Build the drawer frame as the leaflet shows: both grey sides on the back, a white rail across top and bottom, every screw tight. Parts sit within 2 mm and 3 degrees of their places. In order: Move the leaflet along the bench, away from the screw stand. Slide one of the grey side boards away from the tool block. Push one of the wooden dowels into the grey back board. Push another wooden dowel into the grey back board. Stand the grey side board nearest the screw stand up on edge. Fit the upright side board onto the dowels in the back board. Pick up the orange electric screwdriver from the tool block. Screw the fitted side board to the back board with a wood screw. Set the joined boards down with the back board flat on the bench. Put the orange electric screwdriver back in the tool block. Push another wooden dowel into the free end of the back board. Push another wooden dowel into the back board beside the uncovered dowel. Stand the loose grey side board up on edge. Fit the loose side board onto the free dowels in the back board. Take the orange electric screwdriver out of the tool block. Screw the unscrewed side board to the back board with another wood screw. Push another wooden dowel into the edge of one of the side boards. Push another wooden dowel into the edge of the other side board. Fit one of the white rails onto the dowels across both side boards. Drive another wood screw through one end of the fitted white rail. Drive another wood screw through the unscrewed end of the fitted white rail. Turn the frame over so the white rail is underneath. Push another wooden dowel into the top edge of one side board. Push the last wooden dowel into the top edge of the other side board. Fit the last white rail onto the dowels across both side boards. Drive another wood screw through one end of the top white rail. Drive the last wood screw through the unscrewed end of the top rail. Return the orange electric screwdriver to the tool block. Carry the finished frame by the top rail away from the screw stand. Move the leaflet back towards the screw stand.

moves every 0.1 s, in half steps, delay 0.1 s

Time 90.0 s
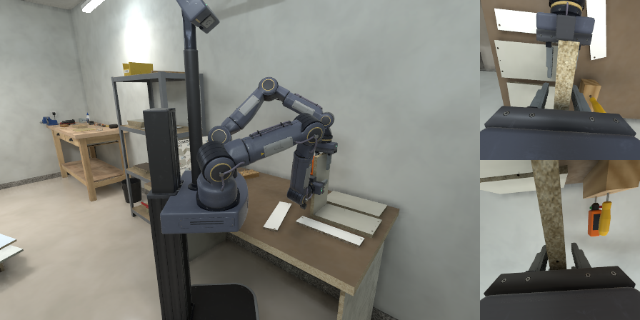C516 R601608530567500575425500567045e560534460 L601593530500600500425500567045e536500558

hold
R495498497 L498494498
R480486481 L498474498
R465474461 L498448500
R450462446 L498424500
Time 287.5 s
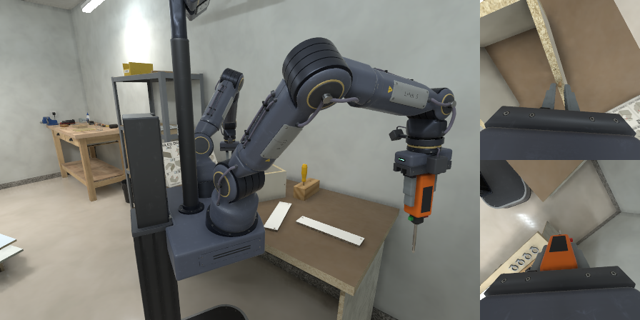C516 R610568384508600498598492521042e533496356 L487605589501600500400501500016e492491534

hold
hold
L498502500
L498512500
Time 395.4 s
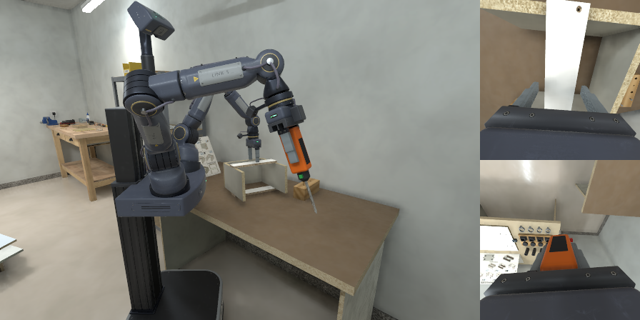C516 R538543392531593479554501584042e442503405 L521600596503600492461509592084e471485580

L499418572507496496500
L499418592511494494500e460484515
L501422600511492494500
L502422602511494496500
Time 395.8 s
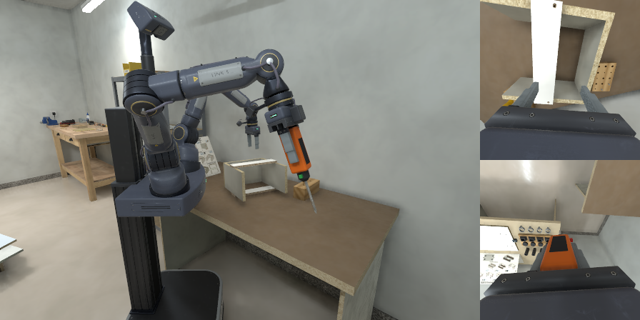C516 R538543392531593479554501584042e442503405 L521583612507600498458505591084e461481583

L501426598511494496500
L499432588511494496500
L498446568509496496500
L500462547505498497500
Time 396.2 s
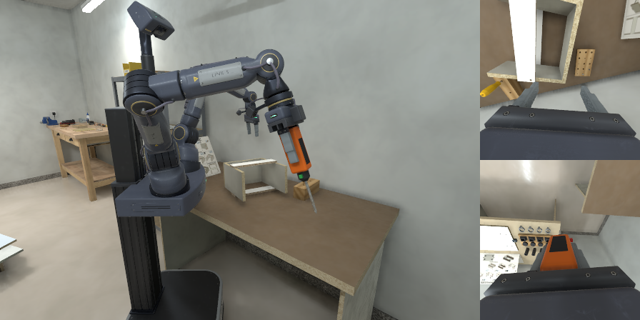C516 R538543392531593479554501584042e442503405 L522568631510599506454499589084e456479587

L501482522
L500494508
hold
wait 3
L496500501
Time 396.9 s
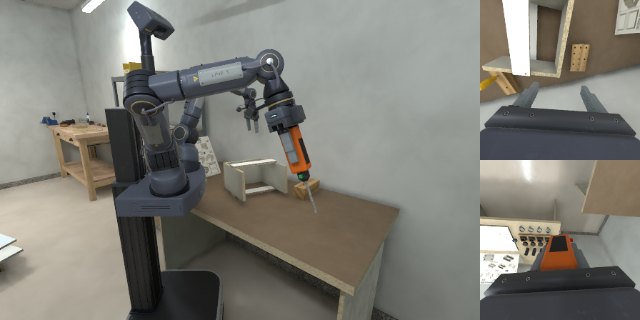C516 R538543392531593479554501584042e442503405 L522564635511599507454498589084e455480588

hold
hold
L498500500
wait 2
B500500503
B500500509
B500500516
B500499523
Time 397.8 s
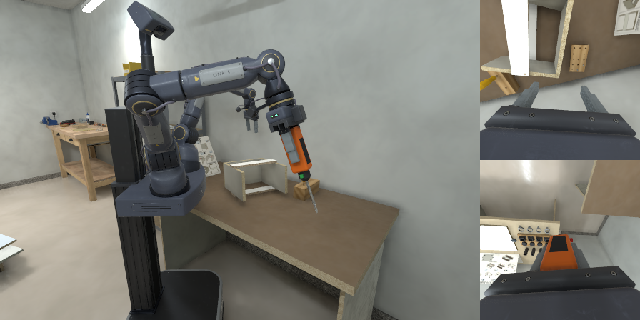C516 R539543394532593479553501585042e444503406 L521564636511599508453498588084e455480588

B500499529
B501499535
B501499542
B501499549
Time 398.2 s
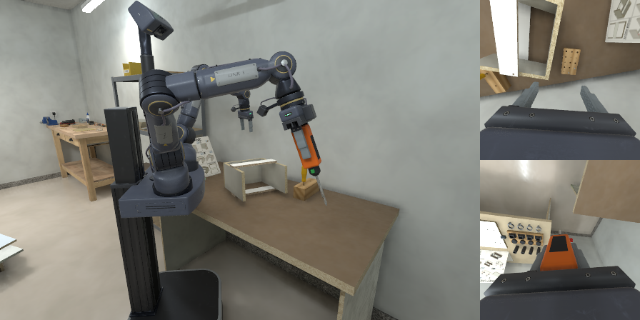C516 R549543404533593482546501589042e453503408 L511564644510599508446498584084e449480591

B500499553
B501499558
B501498563
B501498568
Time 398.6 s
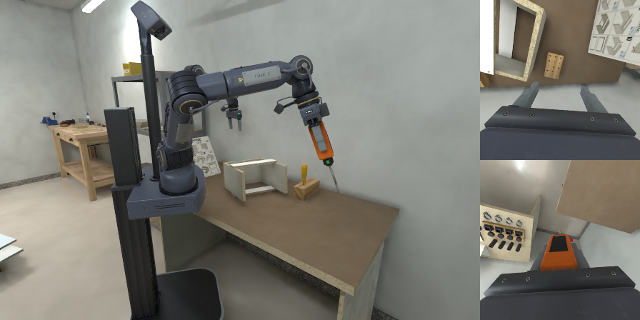C516 R566543426536593487532501595042e470503415 L490564657509599510434498575084e438480595

B501498572
B501498576
B501498580
B501499581
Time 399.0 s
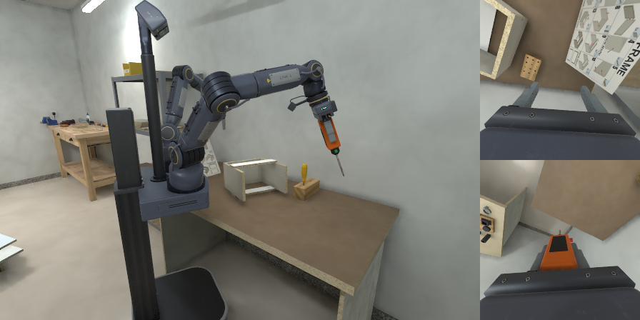C516 R582543459537593495511501599042e491503428 L460564669506599511419498559084e421480598

B501498585
B501498584
B501498585
B501498586
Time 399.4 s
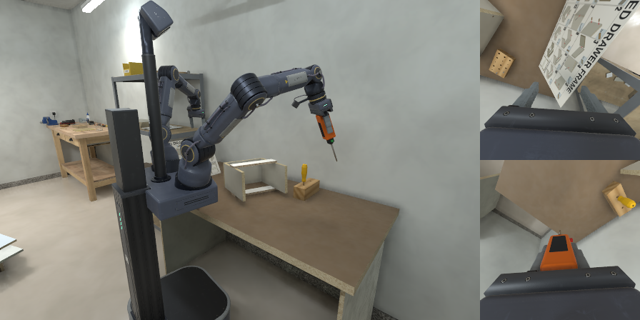C516 R592543501538593504487501599042e511503449 L422565675503599513407498538084e402480597

B501498587
B501498587
B501498585
B501498584
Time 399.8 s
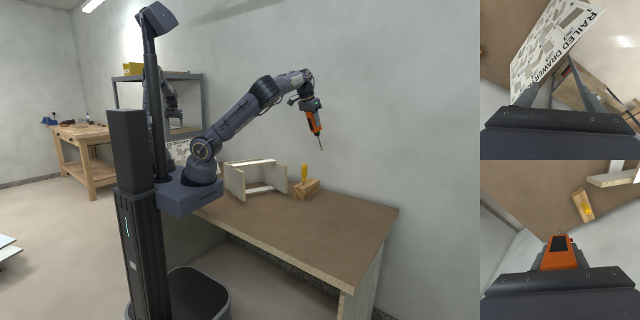C516 R591543546535593513462501592042e526503475 L383564672500599513401498513084e383480590

B501498581
B501498579
B501498578
B501498573
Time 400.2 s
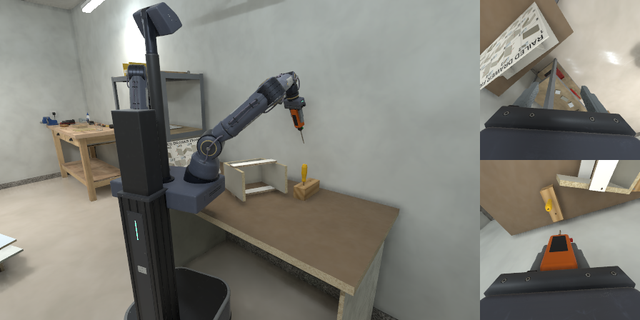C516 R580543587531593522441501580042e533503503 L347564659497599513401498489084e367480580

B501498569
B501499565
B501499561
B501499554
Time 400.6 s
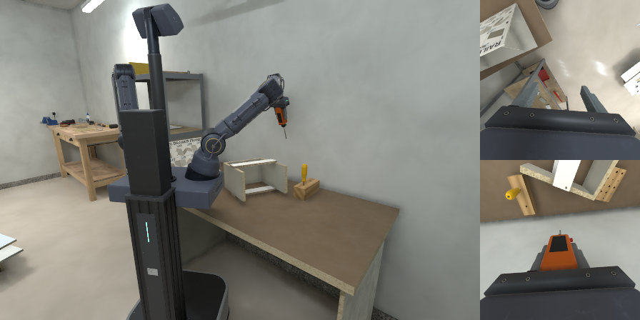C516 R563543620526593527425501567042e535503527 L320564641494599512405498468084e356480568

B501498550
B501499544
B500499538
B500499531
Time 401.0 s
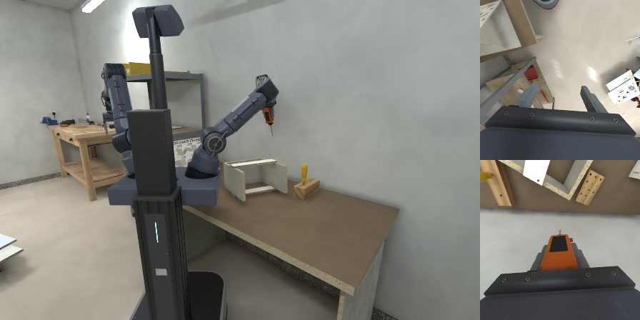C516 R546543640522593531416501555042e532503545 L303564626493599511411498455084e350480559

B500499525
B500500518
B500500512
hold
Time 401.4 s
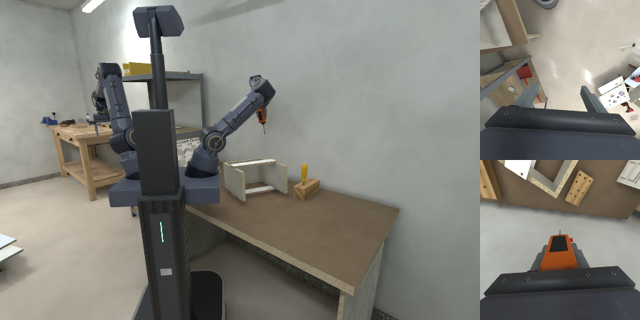C516 R537543650519593533412501548042e530503553 L296564617492599510415498448084e347479554

hold
hold
R495520505496500503500
R488548516493500505500
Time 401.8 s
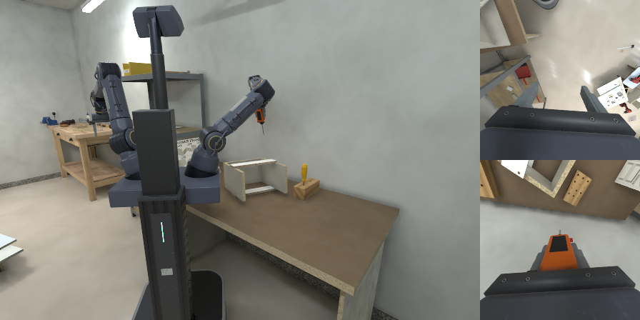C516 R535543651519593533412501547042e530503554 L295564616492599510415498447084e347480553

R484580528487500508500
R481602535483500510500e517558568
R479610537481500511500e516570574
R477614537481500511500e509574578
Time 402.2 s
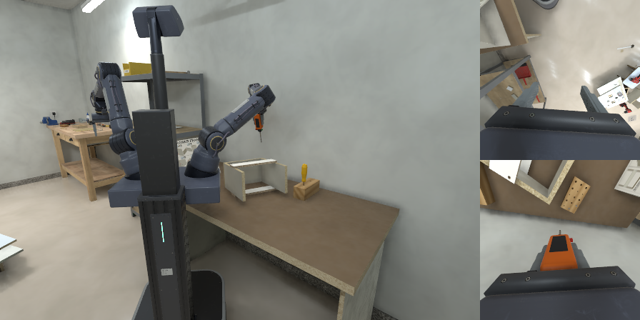C516 R533559656514596524412501547042e532511564 L295565616492599510415498447084e347480553

R475612538483500510500e500572575
R475612538481500511500e491576578
R479608537481500511500e482576577
R481600535485500510500e477572570
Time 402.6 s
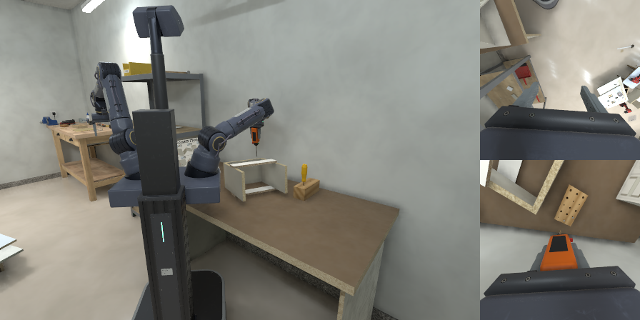C516 R528584665506599510412500548042e533527581 L295564616492599510415498447084e347479553

R483578525489500508500
R488552516493498505500
R493520507496500503500
hold
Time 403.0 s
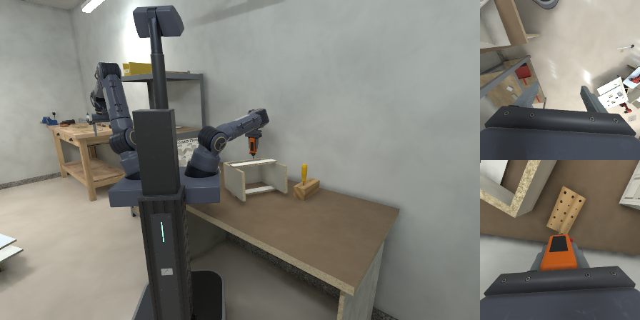C516 R525602671500600500412500547042e528539592 L295565616492599510415498447084e347479553

R500494498
hold
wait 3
R500494498
hold
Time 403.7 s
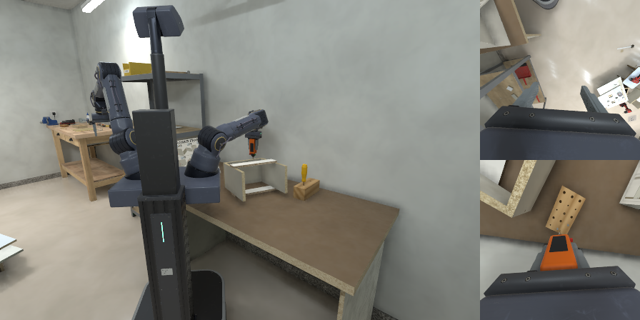C516 R524602671499600500412500547042e528539593 L295564616492599510415498447084e347479553

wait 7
L497498496
hold
hold
hold
